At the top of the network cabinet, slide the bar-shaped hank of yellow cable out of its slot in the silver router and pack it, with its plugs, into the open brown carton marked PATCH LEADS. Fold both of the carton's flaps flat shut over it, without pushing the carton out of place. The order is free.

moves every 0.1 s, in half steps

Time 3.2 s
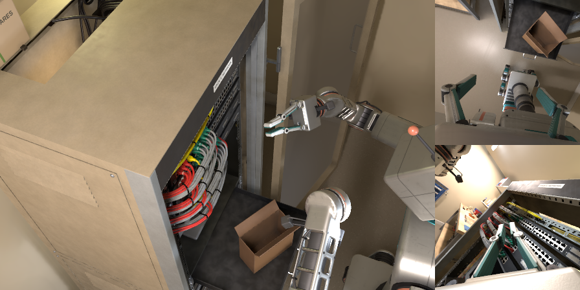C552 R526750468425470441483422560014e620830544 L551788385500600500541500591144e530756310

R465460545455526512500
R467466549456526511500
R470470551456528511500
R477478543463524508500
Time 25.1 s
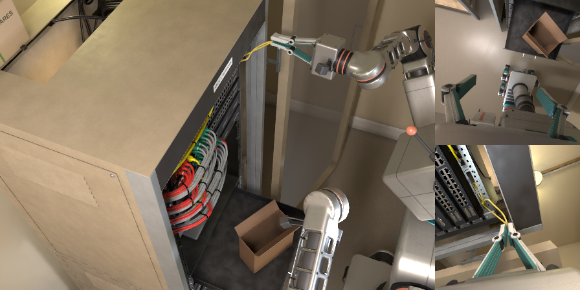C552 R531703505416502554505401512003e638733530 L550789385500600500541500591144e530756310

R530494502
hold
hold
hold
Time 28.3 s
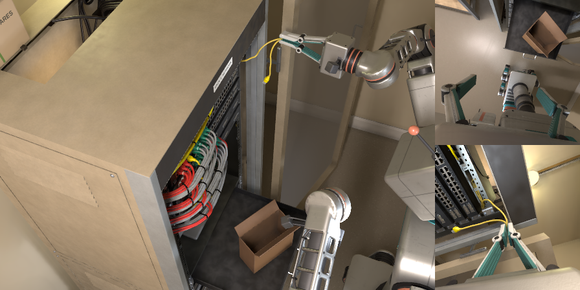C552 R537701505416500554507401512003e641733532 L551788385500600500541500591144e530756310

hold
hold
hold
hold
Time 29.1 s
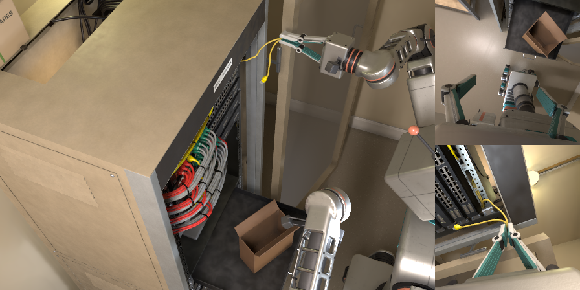C552 R537701505416500554507401512003e641733532 L551788385500600500541500591144e530756310

R540520477491498496500e508504507
R552540462487496493500e508504507
R551560451483496489500e497504504
R539586440479494486500e496498497
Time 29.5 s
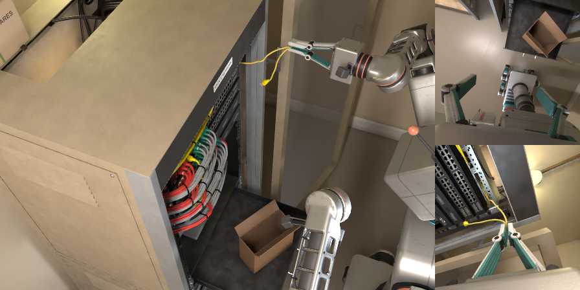C552 R544706500415506552504402518003e642734533 L551788385500600500541500591144e530756310

R525608431477494485500e494492489
R509624426476494483500
R496632428476494483500
R485634431475494482500
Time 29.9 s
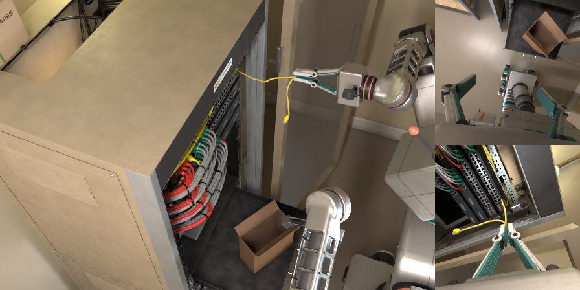C552 R546725489414518547496405530003e640732531 L551788385500600500541500591144e530756310

R478636435475494482500
R474636437475496482500
R473636435475496482500
R473634435475496482500
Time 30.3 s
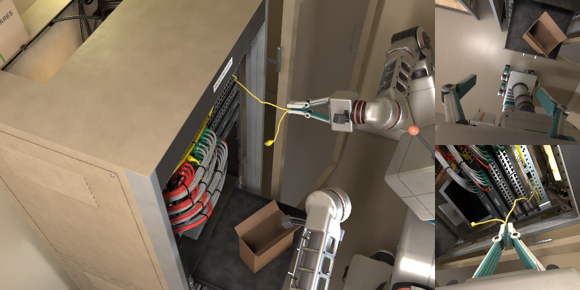C552 R542747479415533542487411543003e634732527 L551788385500600500541500591144e530756310

R475634434475496482500
R477634433475496482500
R479632430476496483500
R483626428477496482500
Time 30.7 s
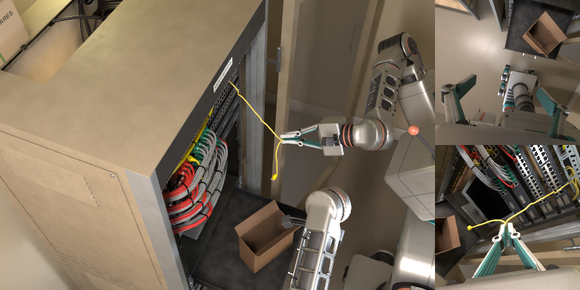C552 R538765470418544536479418553003e624735523 L551788385500600500541500591144e530756310

R487624428477496482500
R489622427477498481500
R494624422477498481500
R496624419478496480500
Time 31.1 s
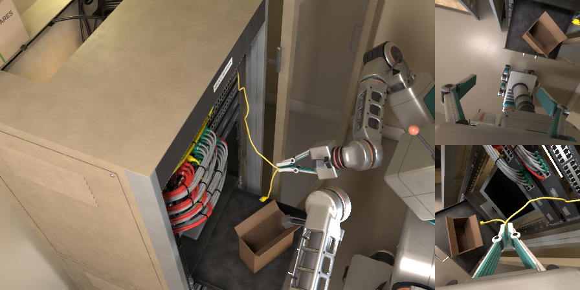C552 R536786458422556528471428563003e613739518 L551788385500600500541500591144e530756310

R494610427480498483500
R494578449485498488500
R497544472
hold
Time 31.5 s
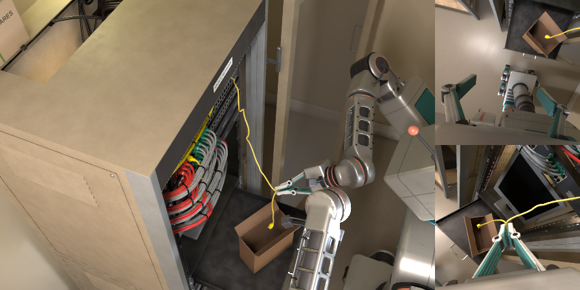C552 R534802447427565522465437570003e604744513 L551788385500600500541500591144e530756310

hold
hold
hold
hold
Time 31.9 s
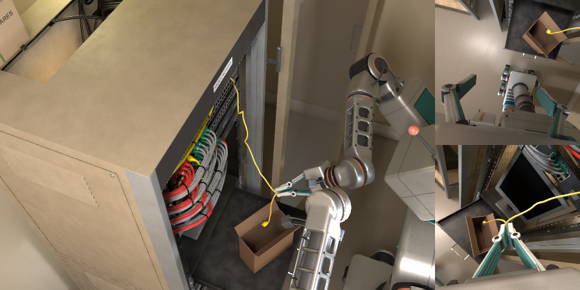C552 R534803447427565521465438570003e604744513 L551788385500600500541500591144e530756310

hold
hold
hold
hold
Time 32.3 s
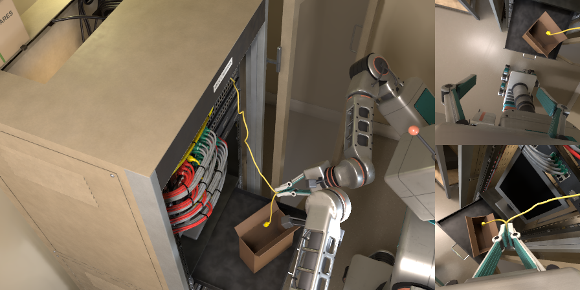C552 R534803447427565521465438570003e604744513 L551788385500600500541500591144e530756310

hold
hold
hold
hold
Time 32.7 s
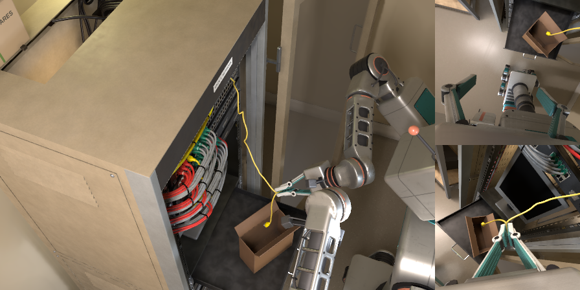C552 R534803447427565521465438570003e604744513 L551788385500600500541500591144e530756310

R498538505
R495576512
R494608514499500498500
R494618514497500495500
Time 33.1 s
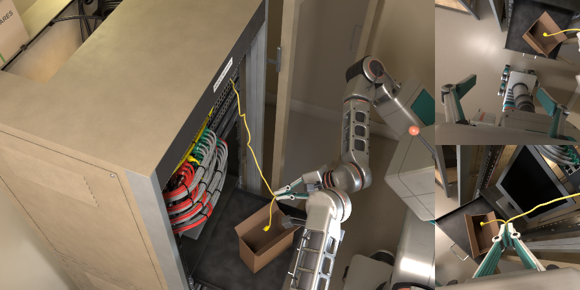C552 R534812448427565521465438570003e601749514 L551788385500600500541500591144e530756310

R498618510492500484500
R501618506487500471500
R502618504482500460500
R502620499480500456500
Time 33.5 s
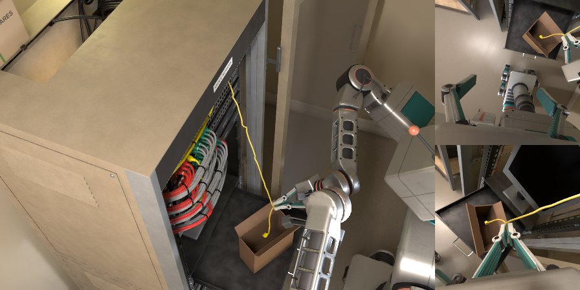C552 R533831450436575517458447574003e596760517 L551788385500600500541500591144e530756310

R503618496479500455500
R502618495481498454500
R499616489481498454500
R483602489483498462500
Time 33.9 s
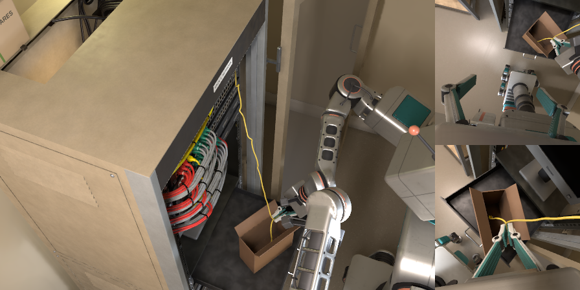C552 R533850449457590508447468578003e592775521 L551788385500600500541500591144e530756310

R477590485484500465500
R472582481486500469500
R467576479487500471500
R465574475486500473500
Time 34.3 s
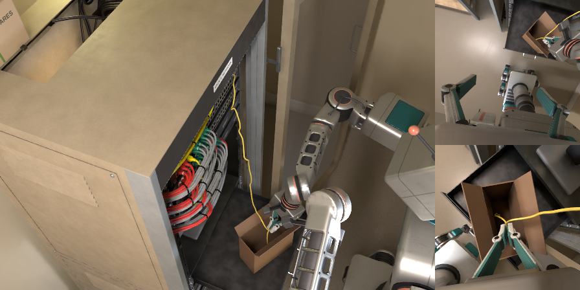C552 R529864446475597500442485580003e588787518 L551788385500600500541500591144e530756310

R462572475487500475500
R462570475488500477500
R462562475492500484500
R462556475495500491500
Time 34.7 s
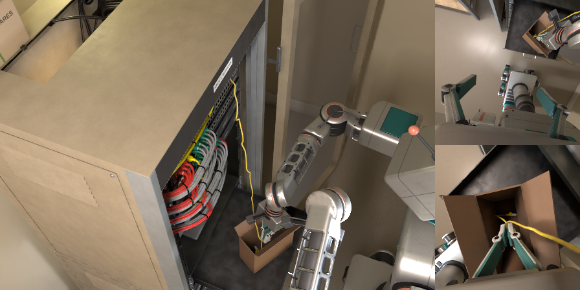C552 R524874443487599494441498581003e583798512 L551788385500600500541500591144e530756310

R463548472
R462544470
R462542470
R463540472501500502512
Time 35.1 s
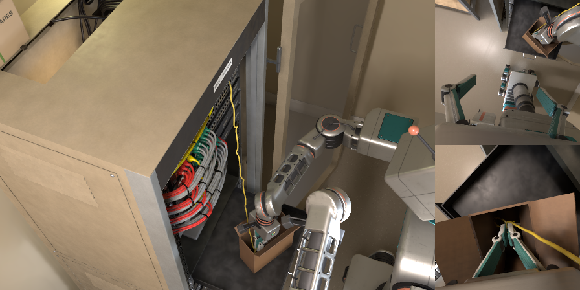C552 R517883438490599492441500581003e580804504 L551788385500600500541500591144e530756310

R474528480
R486516489
hold
hold
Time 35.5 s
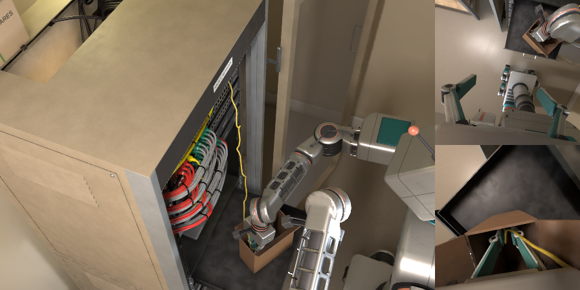C552 R513886436490599493441500581015e579807499 L551788385500600500541500591144e530756310

hold
hold
hold
hold
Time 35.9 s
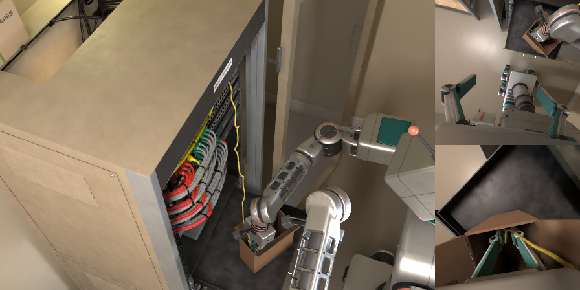C552 R513886436489599493441500581015e579807499 L551788385500600500541500591144e530756310

hold
hold
R505460502502500508500
R512420505506500517500
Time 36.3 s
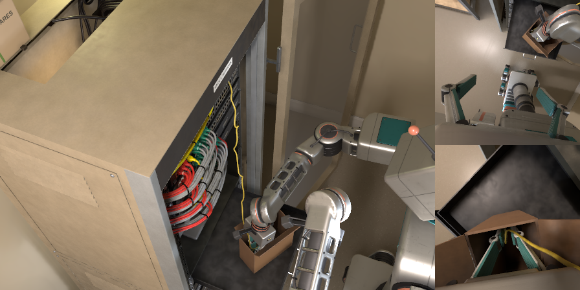C552 R514886436489599493441499581015e579806500 L551788385500600500541500591144e530756310

R515384508511500526500
R518374509512500528500e511400535
R518374509512500528500
R522374511512500528535
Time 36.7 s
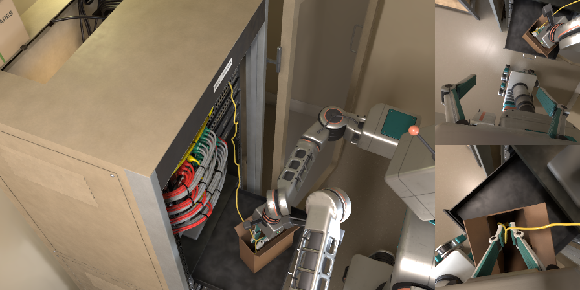C552 R516866437474597499442485581015e581792506 L551788385500600500541500591144e530756310

R529376517509504527500
R541376524506508529500
R555382532500514527500
R565388543493518526500
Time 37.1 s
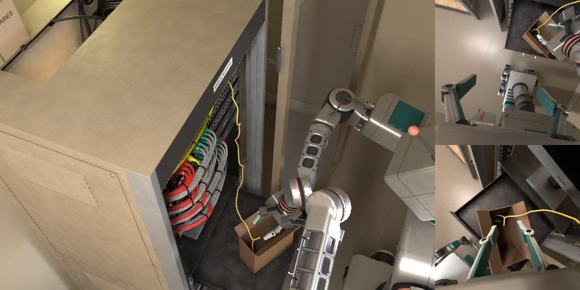C552 R522846440459591504449473582050e587776512 L551788385500600500541500591144e530756310

R562390558489522526500
R550392571484522526500
R528392585482522527500
R507396593482522525500
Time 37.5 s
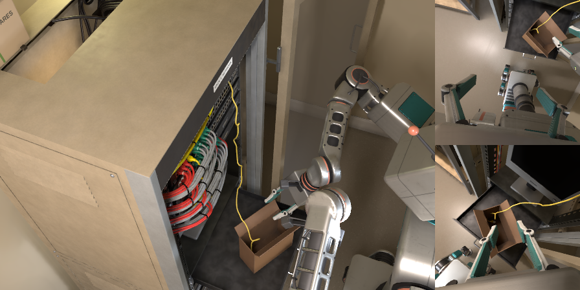C552 R531829450445583503463472589050e599765525 L551788385500600500541500591144e530756310

R492398598482522525500
R484398600482520525500
R482398601482520525500
R482398601482518525500
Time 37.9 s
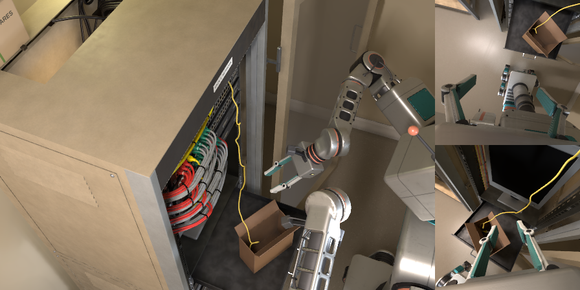C552 R530812466434575502477478595050e613764539 L551788385500600500541500591144e530756310

R481398602479518524500
R481404598481516523500
R487430572484512517500
R493462539
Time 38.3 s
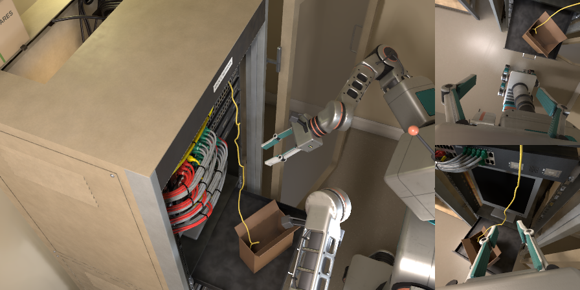C552 R527797481425566501489486598050e626766548 L551788385500600500541500591144e530756310

hold
hold
hold
R501500502
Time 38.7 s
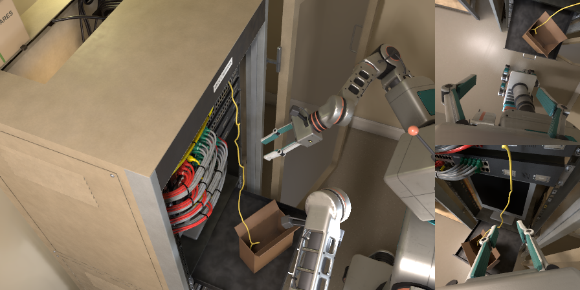C552 R527795483424565500490487599050e627767549 L551788385500600500541500591144e530756310

R500500500
R492508497
R469530489
R447554480e455520483
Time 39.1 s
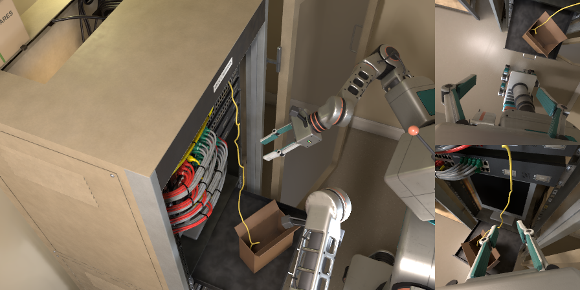C552 R526796483424564501490487599050e626767548 L551788385500600500541500591144e530756310

R430572473
R428572474
R439560482501500502500
R450548490
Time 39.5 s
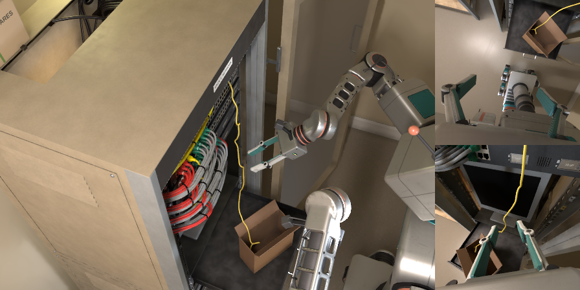C552 R516806479424565501490487599050e617772545 L551788385500600500541500591144e530756310

R457538495
R463532499
R475522499
hold
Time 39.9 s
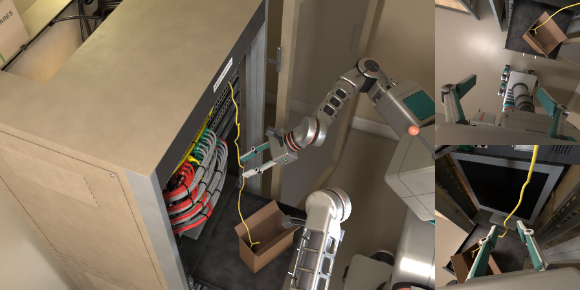C552 R509812479424565501490487599050e612776543 L551788385500600500541500591144e530756310

hold
R500500500500500500460
R502500499500500500460
R500500500500500500460
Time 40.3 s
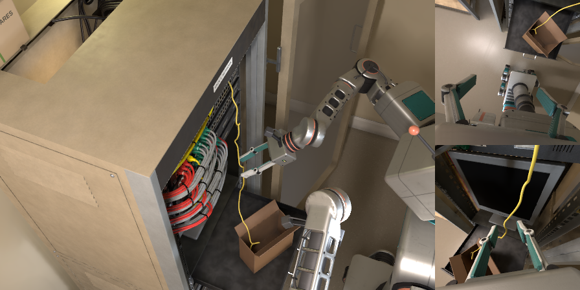C552 R508813479423564501490487599050e612776543 L551788385500600500541500591144e530756310

hold
R500500500500500500468
hold
hold
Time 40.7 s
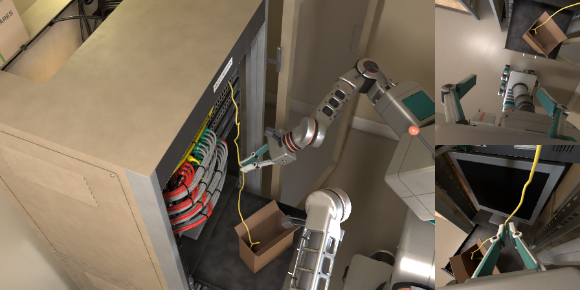C552 R508813479423564501490487599006e612776543 L551788385500600500541500591144e530756310

hold
hold
hold
hold
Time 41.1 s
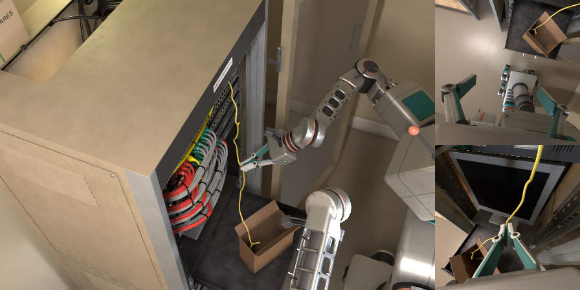C552 R508813479423564501490487599003e612776543 L551788385500600500541500591144e530756310

hold
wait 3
R524504472513494500500
R549510446529488499500
R568514422541484497500
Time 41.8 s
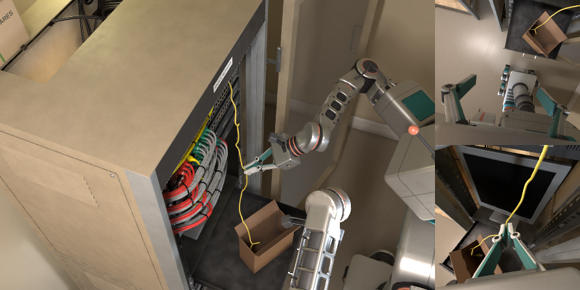C552 R511814476424564502487482597003e611775541 L551788385500600500541500591144e530756310

R573516415545482495500
R575518414546482492500
R575518414546482492500
R575518414547482491500
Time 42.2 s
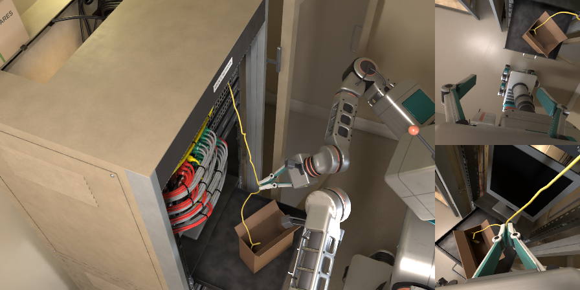C552 R522816462425565511477459588003e605765531 L551788385500600500541500591144e530756310

R569520415545482490500
R547532417540484491500
R520546422531486491500
R484564430520492492500
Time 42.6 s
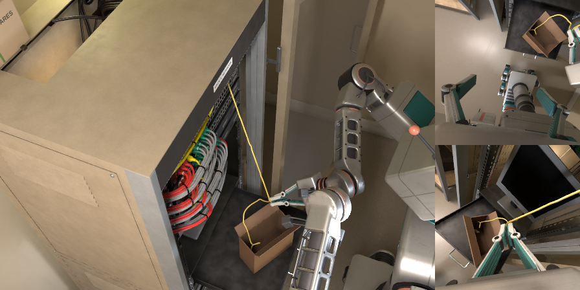C552 R530820448426564520468441574003e597755515 L551788385500600500541500591144e530756310

R460580440509494491500
R458590458498496483500
R464586478487498475500
R482582496482498464500
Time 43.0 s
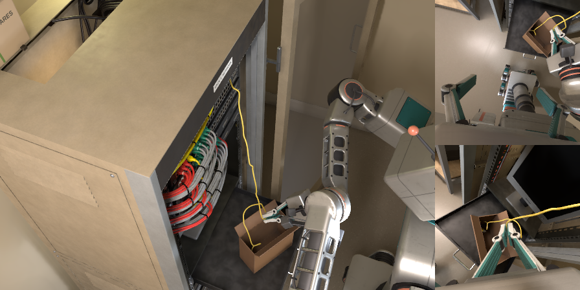C552 R525833440431570520461442571003e588763506 L550788385500600500541500591144e530756310

R496584505479500459500
R502586508480500456500
R503588510479500455500
R499586507480500456500
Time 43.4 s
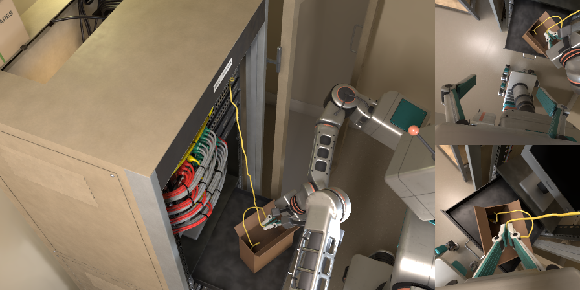C552 R524848442452587510449464578003e587774511 L551788385500600500541500591144e530756310

R496586505481500458500
R489588497483500462500
R485588492484500465500
R481588490485500467500
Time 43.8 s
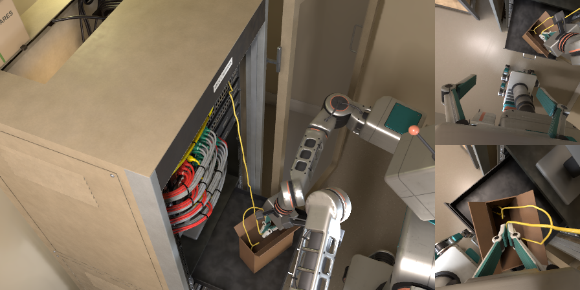C552 R522862441472596500443483581003e585786513 L551788385500600500541500591144e530756310

R477584487486500469500
R475582486488500472500
R474576484491500478500
R475572482493500486500
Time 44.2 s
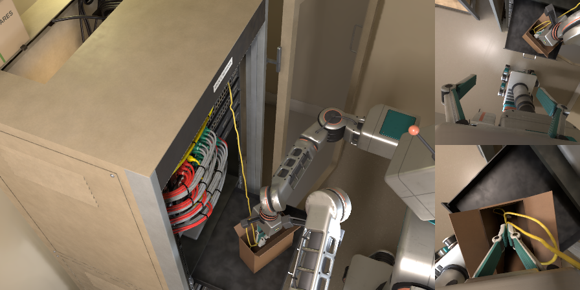C552 R519874439486599494442497581003e582798507 L551788385500600500541500591144e530756310

R475564482
R474560480
R475552482500500500512
R482538487
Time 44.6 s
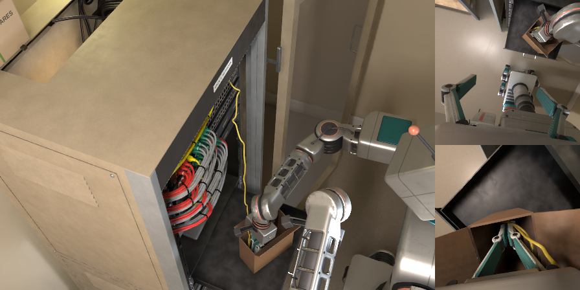C552 R514885436490599492442500581003e580806501 L551788385500600500541500591144e530756310

R489520492
hold
hold
hold
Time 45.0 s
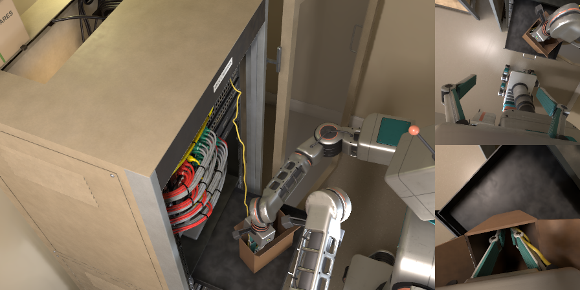C552 R513886435490599492442500581015e579807499 L551788385500600500541500591144e530756310

hold
hold
hold
hold
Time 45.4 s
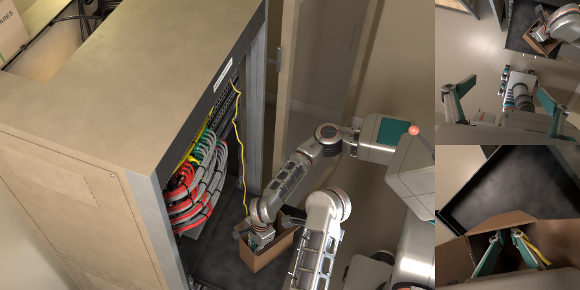C552 R513886436490599492442500581015e579807499 L551788385500600500541500591144e530756310

R505460502503500510500
R510420506507500519500e505434531
R515386508511500526500e508406541
R518376509512500528500e511398535
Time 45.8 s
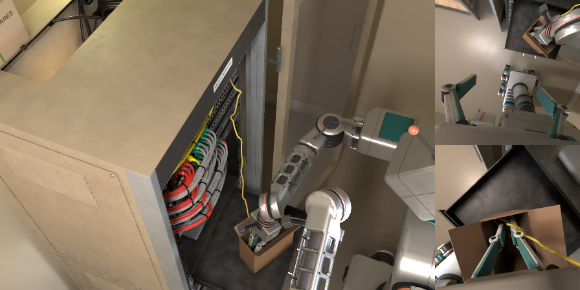C552 R515874436480598496442491581015e580800503 L551788385500600500541500591144e530756310

R520376508512500528500
R519374510512500528525
R522372511511502526500
R525372514507504526500
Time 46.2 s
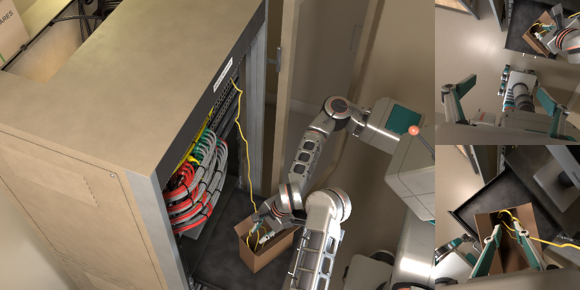C552 R518854438464593503445477580041e583784508 L551788385500600500541500591144e530756310

R528370519502510526500
R532368526499514528500
R535366529494516528500
R538366530492516529500
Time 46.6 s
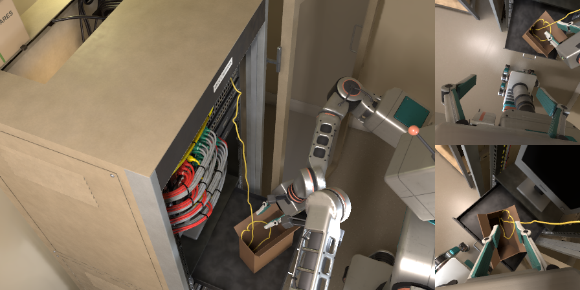C552 R523835441452588505454470583040e590769514 L551788385500600500541500591144e530756310

R539368532491518527500
R539368532491518527500
R539366532490516528500
R539366532490516528500
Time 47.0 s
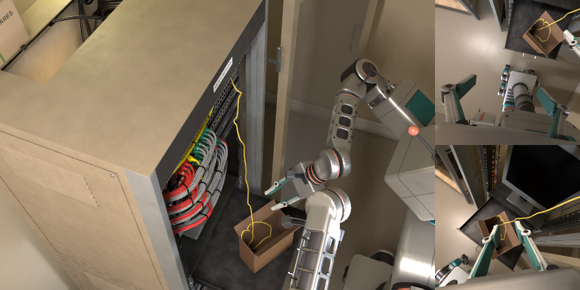C552 R529813446439579506467468589040e600756520 L551788385500600500541500591144e530756310

R539366532488516529500
R539366532488514529500
R541366531488514529500
R539366532488514529500
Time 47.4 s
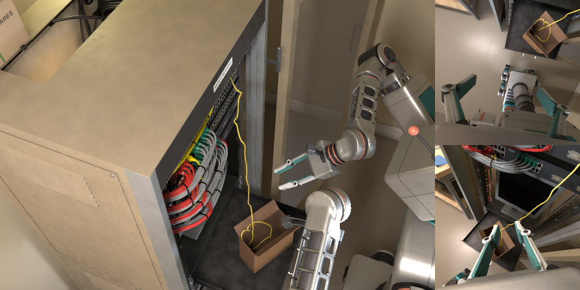C552 R535792451427568507480469593040e613746526 L551788385500600500541500591144e530756310

R535366534488514529500
R530364536486512530500
R519366542484512531500
R505368549483512533500e564488532
